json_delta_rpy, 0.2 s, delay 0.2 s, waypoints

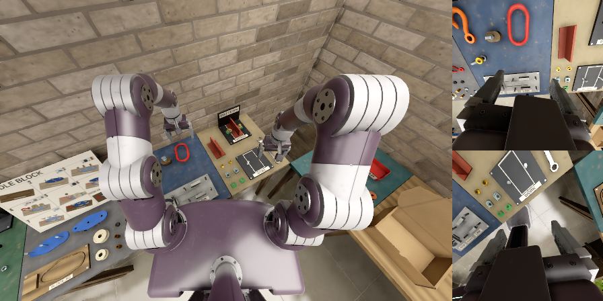R 357 -209 286, 0 0 -100, 0 -100 0, 94. L 479 214 278, -2 -1 -100, 20 -98 0, 94. Base. Camera 12 -1 883, 53 -1 -85, -2 -100 0

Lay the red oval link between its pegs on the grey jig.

{"right": {"position": {"x": -0.1, "y": -0.2, "z": 0.0}}, "left": {"position": {"x": 30.6, "y": 27.6, "z": -38.0}, "rotation": {"roll": 0.4, "pitch": -0.8, "yaw": -2.2}}, "base": {"forward": 0.0, "left": -0.1, "turn_left": 0.0}}
